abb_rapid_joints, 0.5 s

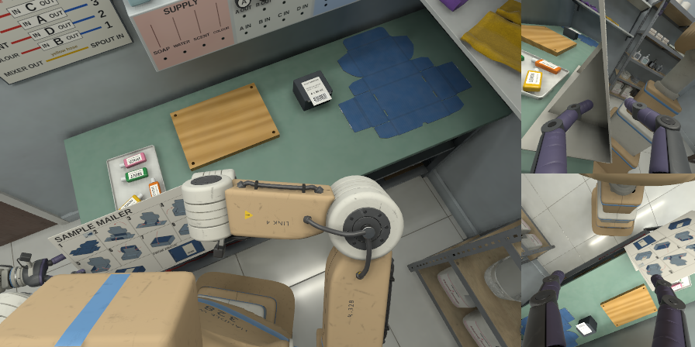R joints 127 2 -87 104 -84 37 105, 279 -48 441, 0 0 -100, 0 100 0, 126, tips 0 -74 146, 0 74 147. L joints -25 70 -34 61 -20 84 128, 158 437 148, 39 -89 -23, -74 -45 50, 46, tips 0 33 146, 0 -30 147. Torso joints 603. Base. Camera 124 -166 1173, 36 10 -93, 16 -99 -4
T_ROB_R: MoveAbsJ [127.4,1.8,-87.2,104.0,-83.6,36.8,105.1], vmax, fine, tool0;
T_ROB_R: g_MoveTo 126.1;
T_ROB_R: Set_thumb [0.0,-74.4,146.1];
T_ROB_R: Set_index [0.0,73.6,146.7];
T_ROB_L: MoveAbsJ [-25.1,69.9,-33.8,60.7,-20.5,84.4,128.2], vmax, fine, tool0;
T_ROB_L: g_MoveTo 46.3;
T_ROB_L: Set_thumb [0.0,32.6,146.4];
T_ROB_L: Set_index [0.0,-30.3,146.5];
Set_torso [603.1];
Set_base [0.0,0.0,0.0];

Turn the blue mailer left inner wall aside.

T_ROB_L: MoveAbsJ [-24.5,70.1,-35.0,59.2,-20.1,85.8,128.1], vmax, fine, tool0;
T_ROB_L: g_MoveTo 50.2;
T_ROB_L: Set_thumb [0.0,34.3,146.2];
T_ROB_L: Set_index [0.0,-33.1,146.4];
Set_base [0.1,0.0,0.0];
